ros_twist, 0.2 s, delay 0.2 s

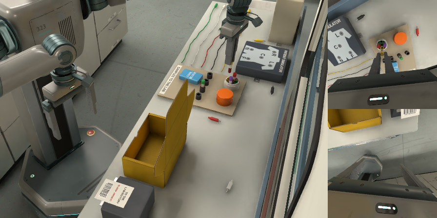R 475 -216 158, 0 0 -100, 0 -100 0, 128. L 641 388 133, 0 0 -100, 8 -100 0, 14. Base. Camera 1192 -646 956, -47 55 -69, 76 65 0

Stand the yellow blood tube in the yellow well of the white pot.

right_twist: {linear: {x: 0.000, y: 0.000, z: 0.000}, angular: {x: 0.00, y: 0.00, z: 0.00}}
right_gripper: {position: 0.128}
left_twist: {linear: {x: 0.005, y: 0.002, z: -0.103}, angular: {x: 0.00, y: 0.00, z: 0.00}}
left_gripper: {position: 0.011}
cmd_vel: {linear: {x: 0.000, y: 0.000}, angular: {z: 0.00}}
